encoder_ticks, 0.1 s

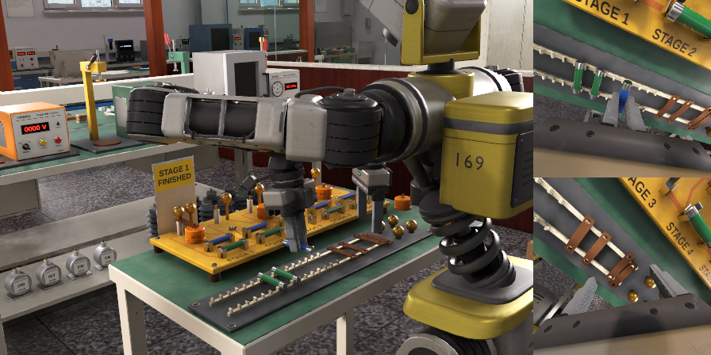R joints 77 42 -94 136 74 -88 38, 273 -119 57, 0 0 -100, 84 -54 0, 92. L joints 95 35 -111 127 -87 71 -82, 279 97 59, -17 -3 -98, 16 -99 0, 12. Torso joints 389. Base. Camera -460 820 483, 73 -63 -27, -66 -75 -3
2926,2526,974,3600,2887,1045,2480,92,3132,2448,785,3490,1057,2860,1115,12,389,0,0,2048

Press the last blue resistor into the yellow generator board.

2936,2505,940,3593,2876,1067,2240,92,3131,2448,785,3490,1056,2859,1115,0,390,0,0,2048
